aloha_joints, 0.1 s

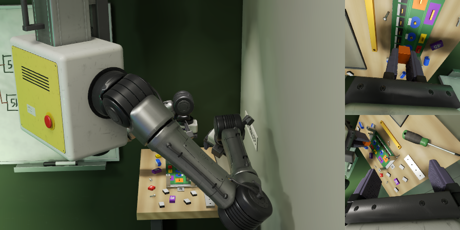R joints 27 43 -42 126 50 -68 -136, 445 -133 176, 38 53 -76, 33 -85 -42, 94. L joints 29 11 -32 97 26 -115 88, 495 117 92, 1 1 -100, -78 63 0, 19. Torso joints 456. Base. Camera -656 -1280 884, 58 74 -34, 78 -63 -2
[0.502, 0.194, -0.563, 1.702, 0.447, -2.011, 1.531, 0.20, 0.471, 0.759, -0.740, 2.207, 0.881, -1.188, -2.367, 1.00, 0.456, 0.000, 0.000, 0.000]

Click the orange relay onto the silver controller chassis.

[0.463, 0.215, -0.688, 1.782, 0.489, -1.985, 1.698, 0.00, 0.472, 0.757, -0.740, 2.205, 0.882, -1.190, -2.366, 1.00, 0.456, 0.000, 0.000, 0.000]
